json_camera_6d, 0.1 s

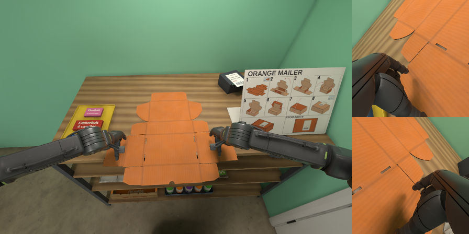R 164 113 673, 1 69 72, -20 -71 68, 60, tips 13 -10 103, 13 89 104, 5 37 62, -8 34 56, -18 32 50. L -226 126 663, -1 70 71, -9 71 -70, 60, tips 13 11 103, 13 -88 104, 5 -37 62, -9 -33 56, -17 -32 50. Base. Head -3 49. Camera 631, 0 -65 -76
{"right": {"position": [0.164, 0.113, 0.673], "rotation": [-0.980, 0.150, -0.129, -0.197, -0.706, 0.680], "gripper": 0.060, "thumb": [0.013, -0.010, 0.103], "index": [0.013, 0.089, 0.104], "middle": [0.005, 0.037, 0.062], "ring": [-0.008, 0.034, 0.056], "little": [-0.018, 0.032, 0.050]}, "left": {"position": [-0.226, 0.126, 0.663], "rotation": [0.995, 0.075, -0.058, -0.094, 0.708, -0.699], "gripper": 0.060, "thumb": [0.013, 0.011, 0.103], "index": [0.013, -0.088, 0.104], "middle": [0.005, -0.037, 0.062], "ring": [-0.009, -0.033, 0.056], "little": [-0.017, -0.032, 0.050]}, "base": [0.000, 0.000, 0.000], "head": [-0.052, 0.861]}

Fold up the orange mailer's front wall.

{"right": {"position": [0.127, 0.148, 0.637], "rotation": [-0.964, 0.198, -0.178, -0.264, -0.796, 0.545], "gripper": 0.047, "thumb": [0.013, 0.000, 0.101], "index": [0.013, 0.078, 0.101], "middle": [0.005, 0.037, 0.062], "ring": [-0.008, 0.034, 0.055], "little": [-0.018, 0.032, 0.051]}, "left": {"position": [-0.203, 0.110, 0.676], "rotation": [0.959, 0.214, -0.186, -0.283, 0.687, -0.669], "gripper": 0.061, "thumb": [0.013, 0.010, 0.103], "index": [0.013, -0.089, 0.104], "middle": [0.005, -0.037, 0.062], "ring": [-0.009, -0.034, 0.056], "little": [-0.018, -0.032, 0.051]}, "base": [0.000, 0.000, 0.000], "head": [-0.051, 0.861]}
